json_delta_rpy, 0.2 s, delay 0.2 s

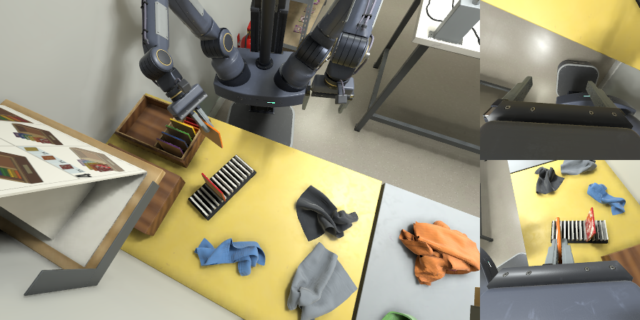R 518 -131 204, 35 59 -73, 86 -51 0, 7. L 370 231 172, 0 0 -100, 0 -100 0, 110. Base. Camera 884 56 801, -41 -10 -91, -16 99 -4

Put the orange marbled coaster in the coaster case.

{"right": {"position": {"x": -18.9, "y": -26.4, "z": 0.4}, "rotation": {"roll": 0.1, "pitch": 0.0, "yaw": 3.4}, "grip": 0.04}}
